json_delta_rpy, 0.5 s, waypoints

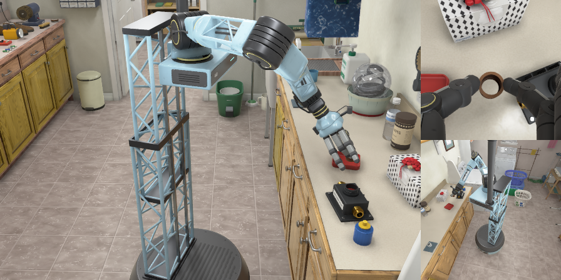R 686 18 145, 66 -3 -75, -1 -100 3, 30, tips 0 -27 176, 30 102 174, 0 26 178, -30 96 176. Base. Camera 677 -1508 962, -30 83 -47, 94 33 -2

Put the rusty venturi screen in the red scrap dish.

{"arm": {"position": {"x": -5.1, "y": 104.3, "z": -30.0}, "rotation": {"roll": -0.5, "pitch": 0.0, "yaw": 9.4}, "grip": 0.10, "thumb": {"thumb_x": 0.0, "thumb_y": 23.3, "thumb_z": -8.5}, "index": {"index_x": 0.0, "index_y": 6.6, "index_z": -4.8}, "middle": {"middle_x": 0.0, "middle_y": -33.7, "middle_z": -14.5}, "ring": {"ring_x": 0.0, "ring_y": -0.2, "ring_z": 0.1}}}
